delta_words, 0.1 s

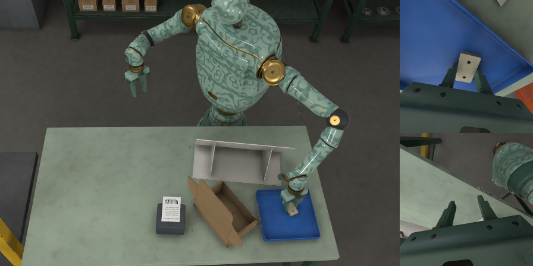R -181 1501 1288, 6 96 -27, 70 15 69, 51. L 531 1682 805, 8 98 -17, 91 0 41, 39. Base. Camera 1699, 6 81 58, 100 -7 0

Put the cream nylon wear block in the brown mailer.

R right 0 L up 9 tipaway 0 close 10 B500500500
